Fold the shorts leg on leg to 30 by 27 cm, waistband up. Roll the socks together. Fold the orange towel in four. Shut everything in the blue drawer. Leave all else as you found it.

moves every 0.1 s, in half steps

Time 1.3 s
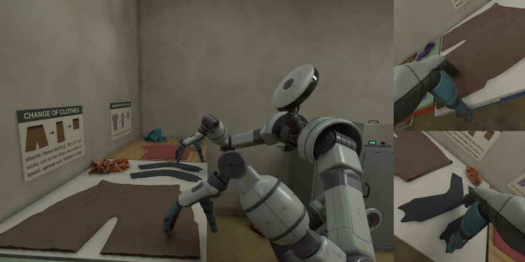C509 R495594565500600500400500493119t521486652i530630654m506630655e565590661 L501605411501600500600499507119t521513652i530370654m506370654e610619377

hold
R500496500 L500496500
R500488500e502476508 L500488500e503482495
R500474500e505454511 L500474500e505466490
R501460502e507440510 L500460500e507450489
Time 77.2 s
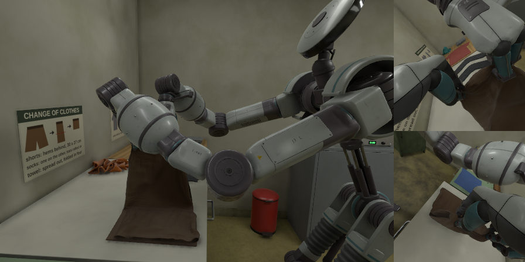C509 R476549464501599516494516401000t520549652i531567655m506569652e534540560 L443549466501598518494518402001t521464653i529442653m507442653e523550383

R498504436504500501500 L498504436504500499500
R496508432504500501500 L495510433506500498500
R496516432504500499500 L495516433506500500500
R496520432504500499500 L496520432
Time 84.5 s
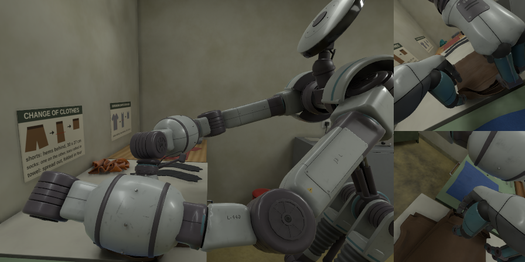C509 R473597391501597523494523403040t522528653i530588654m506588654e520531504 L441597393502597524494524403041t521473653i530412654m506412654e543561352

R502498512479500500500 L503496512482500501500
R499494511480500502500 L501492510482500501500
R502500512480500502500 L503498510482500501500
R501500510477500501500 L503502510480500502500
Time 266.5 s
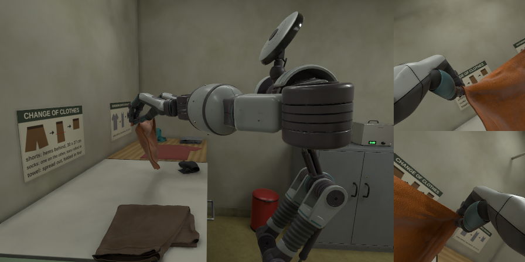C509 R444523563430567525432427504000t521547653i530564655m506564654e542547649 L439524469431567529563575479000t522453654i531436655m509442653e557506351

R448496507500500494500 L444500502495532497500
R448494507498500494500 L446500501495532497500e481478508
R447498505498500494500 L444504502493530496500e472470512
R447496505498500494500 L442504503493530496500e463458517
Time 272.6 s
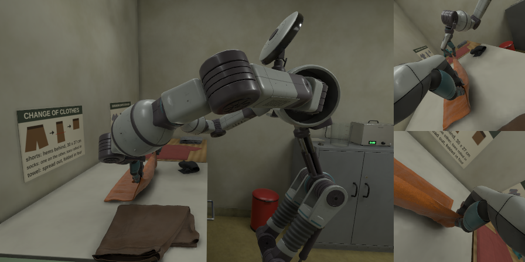C509 R443582564496598521401494509000t521547653i530563655m506564654e539556640 L441585469502594534495534406000t522453654i531436655m509441654e520491377

R442474501498506486500 L456480500
R444496500498506488500 L456496500502498499500
R444512500497506488500 L454512501502498501500
R444530502495504489500 L454528499502498501500
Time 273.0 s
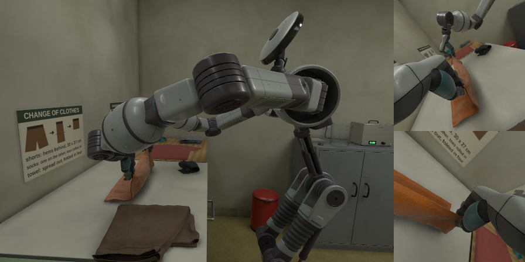C509 R432580564507598519401504513000t521547653i530563655m506564654e530554632 L432583470502594535496535406000t522453654i531436655m509441654e515493382

R446538501495504489500 L454534499504498501500
R450544500495506489500e476498468 L456542499e472536538
R452544500495506489500 L458542500502498501500e472534538
R452540502495504491500 L460536499502498501500
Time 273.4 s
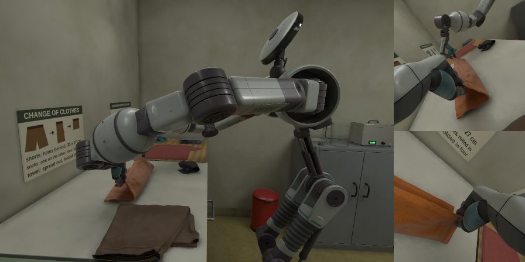C509 R422588564516598515402513517000t521547653i530563655m506564654e525553625 L423591469502593538497538407000t522453654i531436655m509441654e509500390

R459540502496502493500 L465534500
R461536501496502493500 L466530500502496499500
R463534501496504493500 L467530501502496501500
R463534503496504493500 L470532498
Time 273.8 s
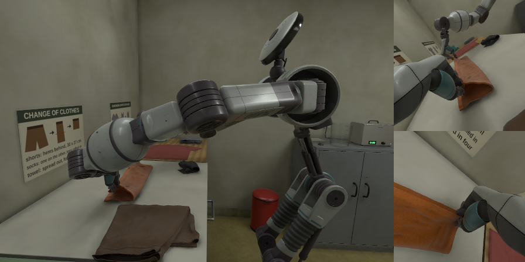C509 R414596564523597512404520518000t521547653i530563655m506563654e521554618 L416597469501592539499539408000t522453654i531436655m509441654e505508396

R465534500496502495500 L470530498502498501500
R467534501496502495500 L473530500
R473534500496502495500 L477528501502496499500
R484522501 L485518500
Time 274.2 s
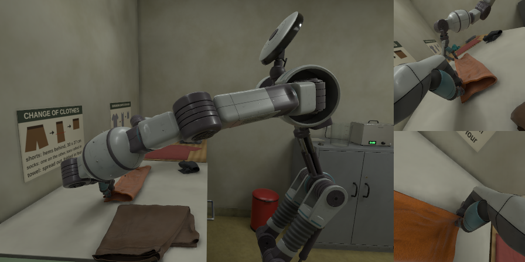C509 R407603564528596509405525519000t521547653i530563655m506563654e517554611 L410603469500591541500541409000t522453654i531436655m509441654e502514403

R494508500499502498500
L500500500
hold
R501502502501500502500
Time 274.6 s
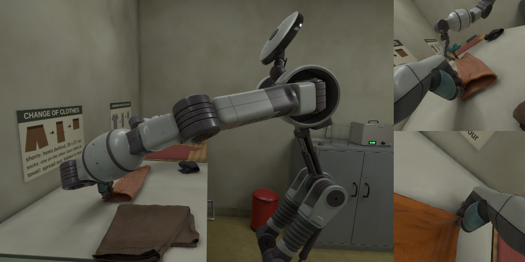C509 R407604564528596508406526520000t521547653i530563655m506563654e516553610 L410604469500591541501541409000t522453654i531436655m509441654e502515404

hold
hold
hold
R502498499 L504500499
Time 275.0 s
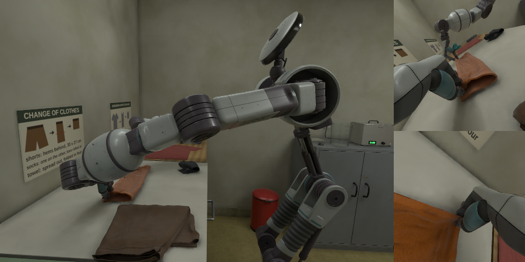C509 R407604565528596509405526520000t521547653i530563655m506563654e517554610 L410604469500591541501541409000t522453654i531436655m509441654e502515404

R504500499 L506502498
R506502498 L506502498
R506502498 L506502498
R504500499 L508502500
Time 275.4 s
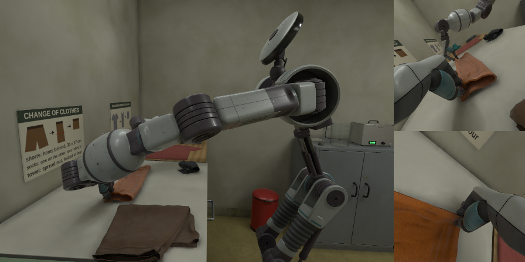C509 R407605564528596509405526520000t521547653i530563655m506563654e517554611 L411604469500591541500541409000t522453654i531436655m509441654e503515403

R504500499 L508502500
R504500499499498498500
hold
R498500501500500500500
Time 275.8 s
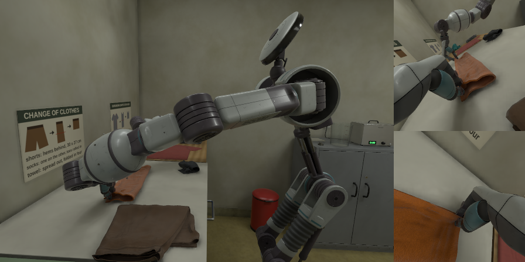C509 R408604564528596509405526519000t521547653i530563655m506563654e517554611 L412605469500591541501541409000t522453654i531436655m509441654e503515401

hold
hold
Rt505536484i498474488 Li497527487
Rt503525490i498484493m501497497 Lt502474489i498516493m498503497
Rt501503497i500506500m500510500 Lt500497497i499495500m498489500
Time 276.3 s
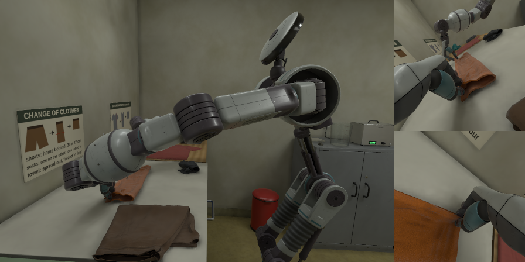C509 R408605564528596509405526519000t520547653i529563655m506564654e517554611 L412605469500591541501541409000t522452654i531435656m509441654e503515401

Rt501488500i501517500m500515500 Lt499513500i499485500m498483501
Rt502484500i501520500m500517500 Lt499517500i499483500m498476502
Rt502483502i501518499m500514501 Lt499518501i499481499m498481501
Rt500493501i500507500m500506501 Lt500513500i500492499m499491500
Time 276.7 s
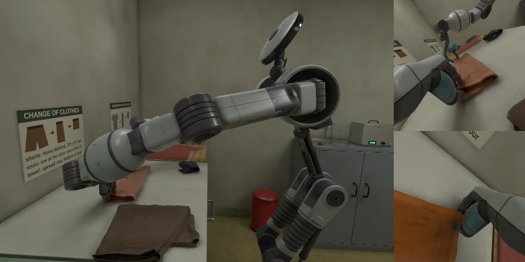C509 R408605564528596509405526519028t522534653i530582655m506582654e517554611 L412604469500591541500541409025t521463652i530418655m506418655e503515402

Ri500502500 Lt500511500i500499499
R500502500t500501500 Lt500509501m500501500
Rt500501500 Lt500508501
Lt500508502m500501500
hold
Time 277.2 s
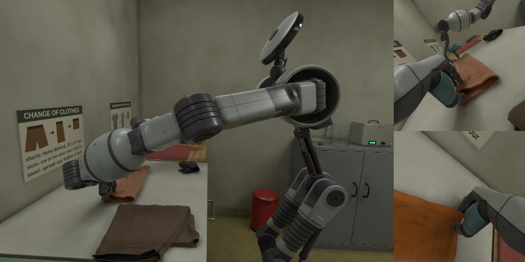C509 R408605564528596509405526519031t521532653i530584655m506584654e517554611 L412604469500591541500541409031t521468652i530417654m505416654e503515402

hold
Lt500507502
Ri500499500
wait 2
R494470502497494503500t500499500i499502500m500501500 L500488494494500502500t500511501i500497500m500497500
R488438502494486508500t500495500i499506500m500505500e499476523 L499468490488500502500t500514501i500495500m500495500
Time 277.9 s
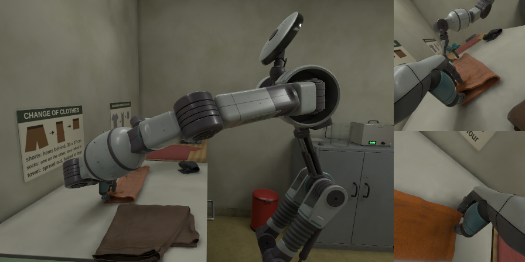C509 R407602564526596508405525517032t521532653i530584655m506584654e518554612 L412603469499592538500538408037t522472654i530415654m505415654e503513401

R490416501493478511500e501470531 L498450488482500501500t500513501
R501424496493472511500i500503500e505476532 L499444490479500500500t500502500
R508436491494468508500e510486533 L504450493477498499500t500495499
R508444485494466508500i501500500 L503454495477498499500t500493499
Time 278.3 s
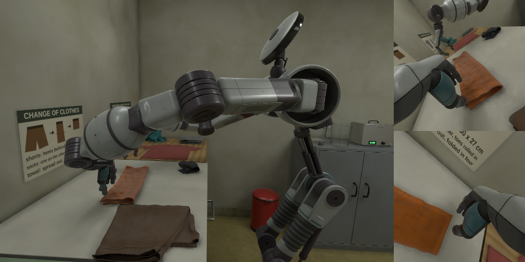C509 R407586563518598509402518496040t521528653i529588655m506588655e518549618 L412592466499597524501524403045t522477653i530412654m505412654e504500399

R513460481494468508500 L505464496479500498500e501448498
R515474479494472508500 L503472497483502499500t500497500e502464499
R511488488 L504484499489500499500e500480500
R503496495498494501500
